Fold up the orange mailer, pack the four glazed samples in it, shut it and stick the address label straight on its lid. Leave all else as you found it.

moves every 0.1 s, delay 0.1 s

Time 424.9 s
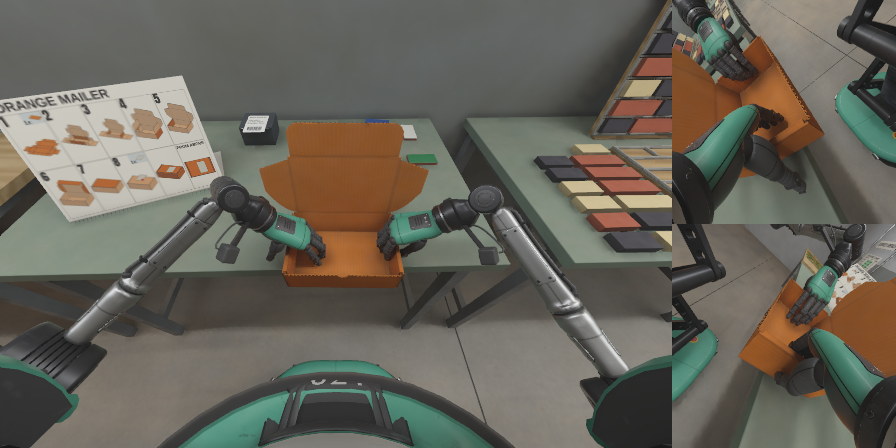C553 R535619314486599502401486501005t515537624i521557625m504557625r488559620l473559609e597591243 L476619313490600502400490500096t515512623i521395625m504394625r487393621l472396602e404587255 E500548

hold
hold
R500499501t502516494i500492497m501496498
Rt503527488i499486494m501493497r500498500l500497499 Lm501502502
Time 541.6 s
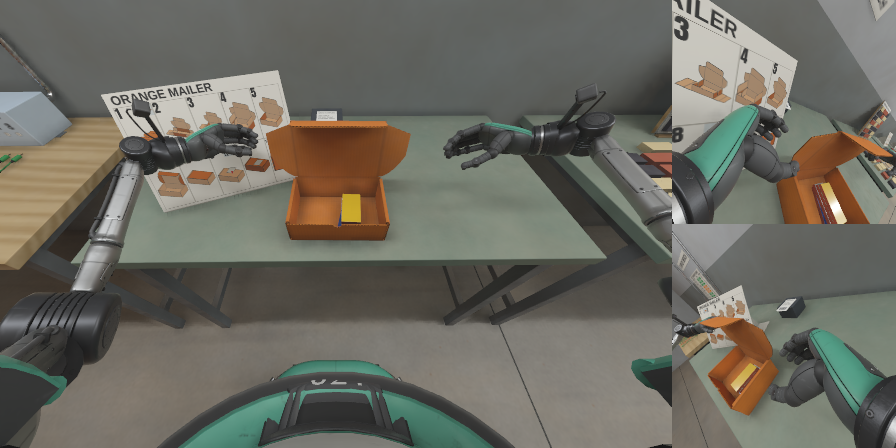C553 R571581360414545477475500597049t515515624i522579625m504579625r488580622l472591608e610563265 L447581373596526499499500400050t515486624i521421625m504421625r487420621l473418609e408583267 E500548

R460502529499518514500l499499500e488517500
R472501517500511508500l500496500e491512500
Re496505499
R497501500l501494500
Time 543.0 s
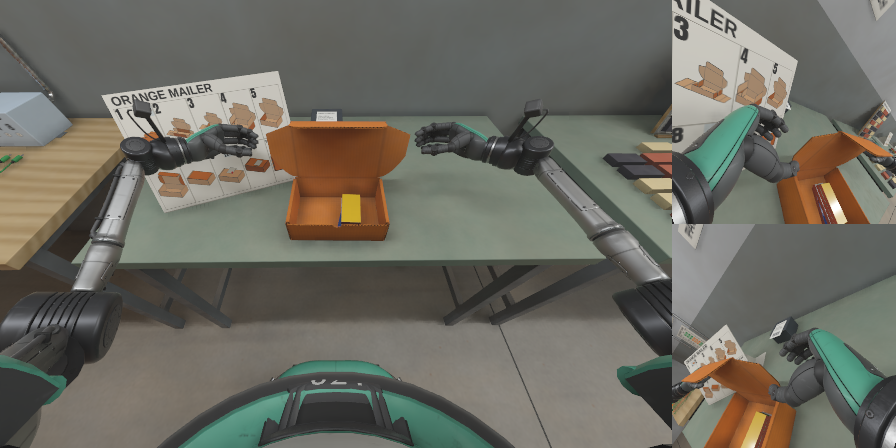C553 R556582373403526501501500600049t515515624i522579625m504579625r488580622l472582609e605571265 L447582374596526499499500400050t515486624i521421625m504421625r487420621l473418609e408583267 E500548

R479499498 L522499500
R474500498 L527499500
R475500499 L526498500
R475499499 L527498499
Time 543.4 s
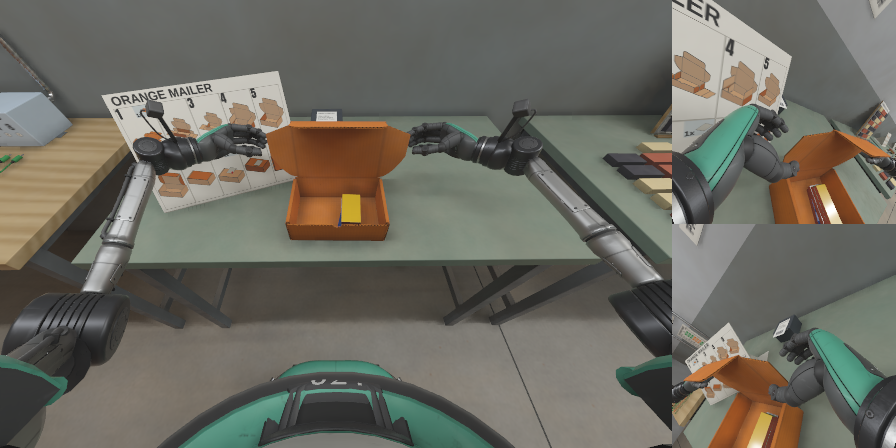C553 R549582373403526501500500600049t515515624i522579625m504579625r488580622l472582609e605572265 L454581374597526499499500400050t515486624i521421625m504421625r487420621l473418609e411585267 E500548

R476499499 L525499500
R485499499 L515499500
L505499500501501500500
R500500500500501500500
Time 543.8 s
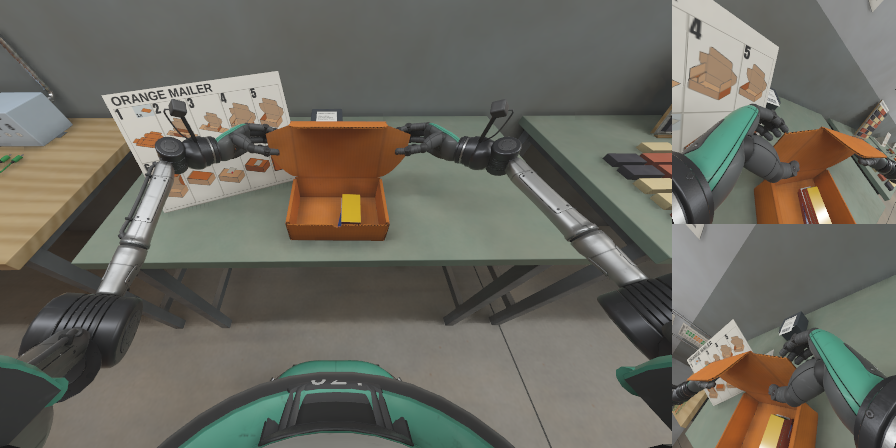C553 R540582373403526500500500600049t515515624i522579625m504579625r488580622l472582609e603573266 L464581374597526499499500400050t515486624i521421625m504421625r487420621l473418609e413586267 E500548

hold
hold
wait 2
R501499500
R502499500
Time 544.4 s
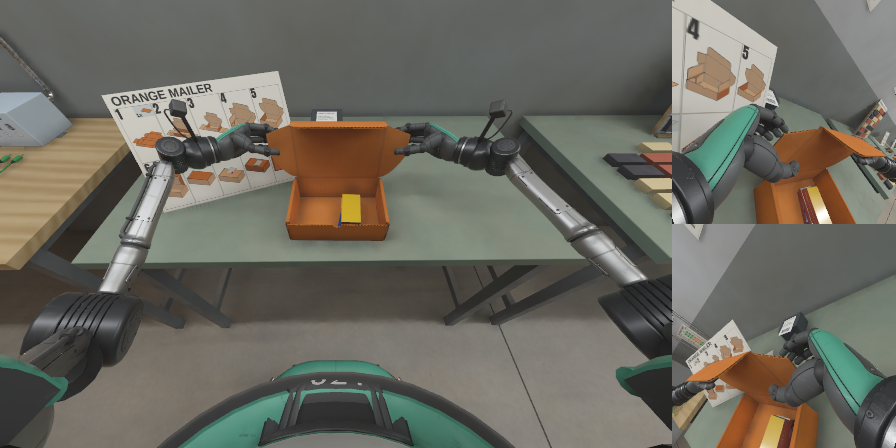C553 R540582373403526501501500600049t515515624i522579625m504579625r488580622l472582609e603573266 L464581374597526499499500400050t515486624i521421625m504421625r487420621l473418609e414586267 E500548

hold
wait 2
Rt500504500i499495500m500495500r500495500l500494500 Lt500495500i500505500m500505500r500505500l500504500
hold
Rt500504500i500495500m500495500r500495500l500494500 Lt500495500i500505500m500505500r500505500
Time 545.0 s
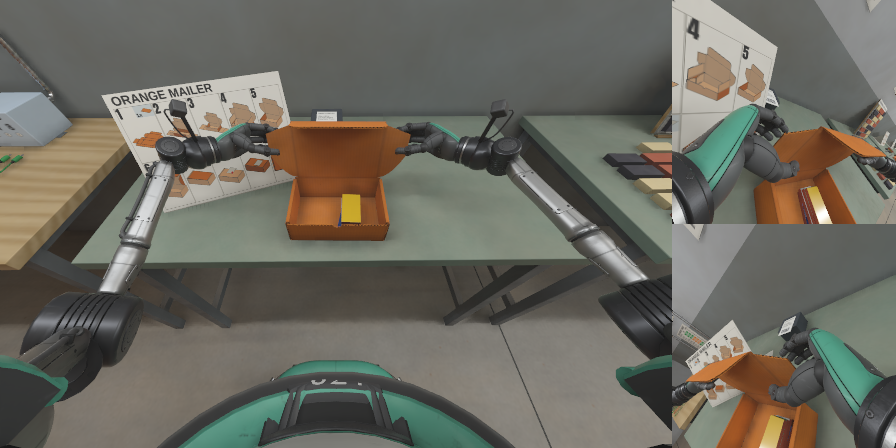C553 R540582373403526501501500600047t515516624i521578625m504578625r488579622l472580609e603573266 L464581374597526499499500400048t515485624i521422625m504422625r487421621l473419610e414586267 E500548

Rt500504500i500495500m500495500r500495500l500495500 Lt500496500i500505500m500505500r500505500l500504500
Ri500495500m500495500r500495500l500494500 Lt500496500i500505500m500505500r500505500
Rt499503500i500495500m500495500r500495500l500495500 Lt500496500i500505500m500505500r500505500l500504500
Rt499504500i500495500m500495500r500495500l500495500 Lt500496500i500505500m500505500r500504500l500504500
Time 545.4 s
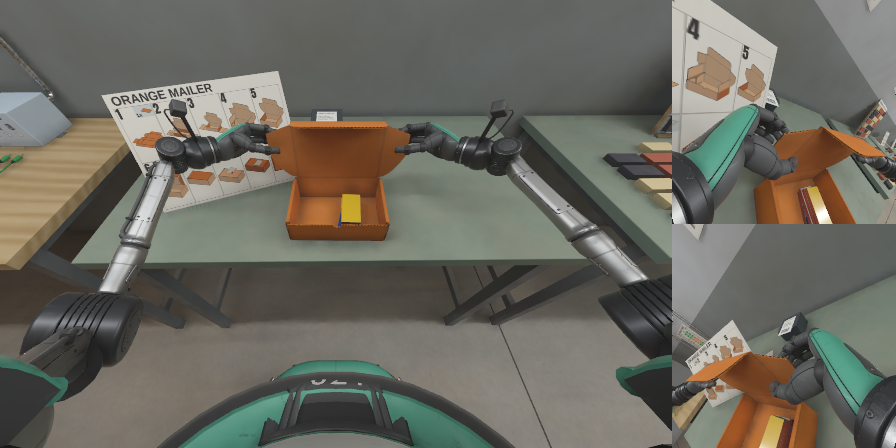C553 R540582373403526501501500600035t516521624i521571625m504571625r488572622l472572609e603573266 L464581374597526499499500400035t515479624i521429625m504429625r487428621l473425609e414586267 E500548

Ri500495500m500495500r500495500l500495500 Lt500496500i500505500m500505500r500504500l500504500
Rt500504500i500495500m500495500r500495500l500495500 Lt500496500i500505500m500505500r500504500l500504500
Rt500504500i500495500m500495500r500495500l500495500 Lt500496500i500505500m500505500r500504500l500505500
Rt500504500i500495500m500495500r500495500l501495500 Lt500495500i500505500m500505500r500504500l500505500
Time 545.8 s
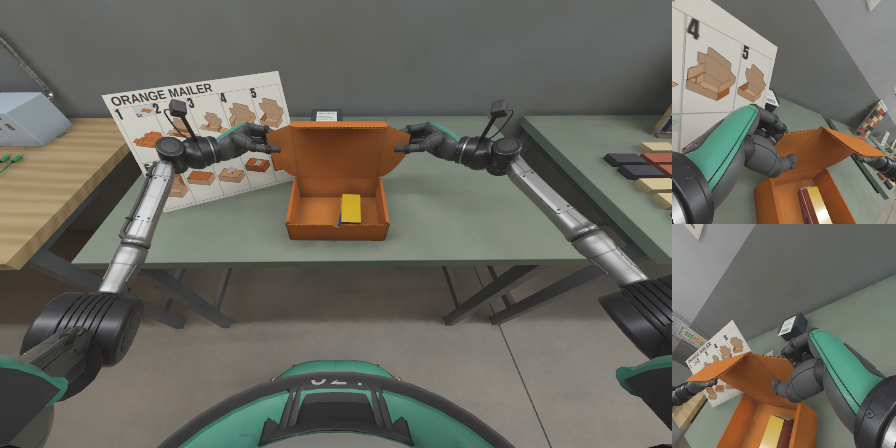C553 R540582373403526501501500600025t515524624i521565625m504565625r488566622l472566609e603573266 L464581374597526499499500400024t515474624i521435625m504435625r487433621l473429609e414586267 E500548

Rt500504500i500494500m500494500r500495500l501495500 Lt500495500i500505500m500505500r500504500l500506500
Rt500504500i500494500m500494500r500495500l500495500 Lt500495500i500505500m500505500r500504500l500506500
Rt500505500i500494500m500494500r500494500l500495500 Lt499495500i500505500m500505500r500505500l500506500
Rt500505500i500494500m500494500r500494500l500495500 Lt499495500i500505500m500506500r500505500l500506500
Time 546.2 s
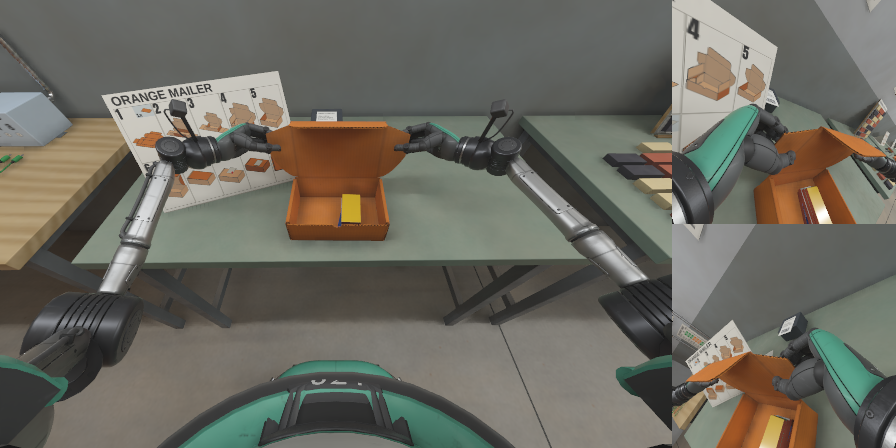C553 R540582373403526501501500600014t515529624i521558626m504558626r488559622l473559609e603573266 L464581374597526499499500400012t516468624i521442626m504442626r487438621l473437610e414586267 E500548

Rt500505500i500494499m500495499r500494500l500495500 Lt500495500i500506500m500506500r500505500l500506500
Rt500505500i500495499r500495500 Lt500495500i500505500r500505500l500506500
R500500499t500505500i500498500m500498500 Lt500495500r500505500l500505500
Rt500505500 Lt501492497i499504498m500502498r500508500l500507500
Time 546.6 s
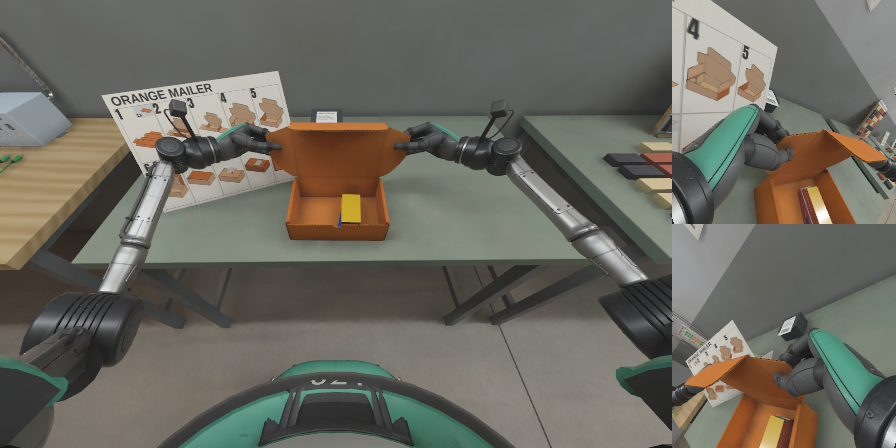C553 R540582373403526501501500600002t515535624i521552626m504552625r488552622l472553609e603573266 L464581374597526499499500400001t515464625i522447626m504448626r487445621l472444610e414586267 E500548

Rt501507498i500495498m501498499r500496500l500496500 Lt502480492i498511495m500506497r500507500
Rt502519492i499488494m501494496 Lt504469484i498517491m501509495
Rt504530485i498482491m501491495r500495497 Lt505467483i499518491m501509495r501506497
Rt504532484i498481491m501491495r501494497 Lt504467483i499519491m501510495r502507497
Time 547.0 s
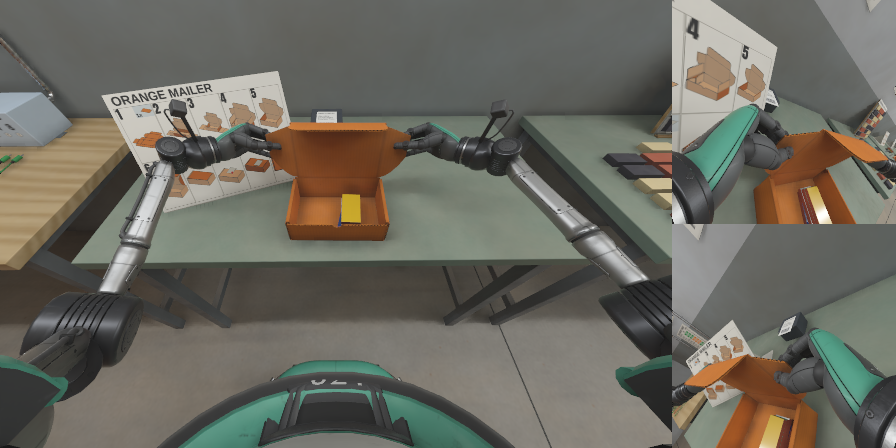C553 R540582373403526501501500600000t515538624i521552625m504551625r488549623l472550609e603573265 L464581374597526499498500400000t515461624i520449625m504449625r487450622l472451610e414586267 E500548

Ri498480491m501490495
Rr501495498 Lr502506497
Ri499480490
Rt503532484
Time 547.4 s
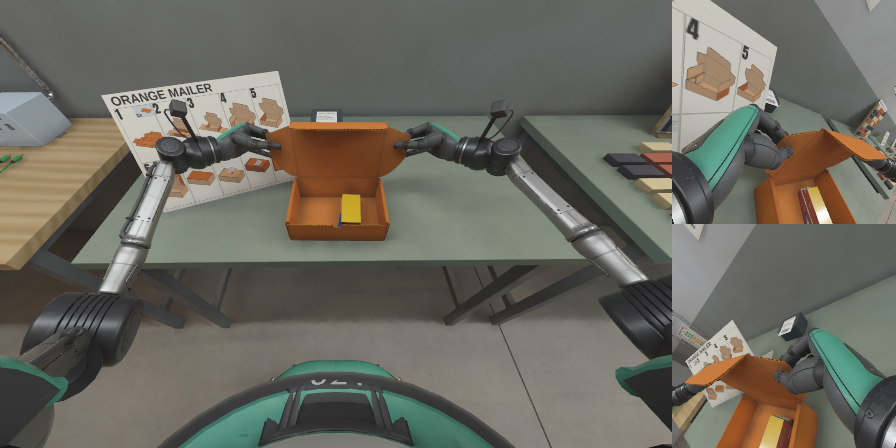C553 R540582373403526501501499600000t516539624i520551625m506550625r487548622l472549609e603573265 L464581374597526499499501400000t515461624i520449625m506450625r488451622l472451610e414586267 E500548

hold
L500499499
hold
L500499499
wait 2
Le494498499
Re502497501 Le484492499
Rr501494497 Le478487499
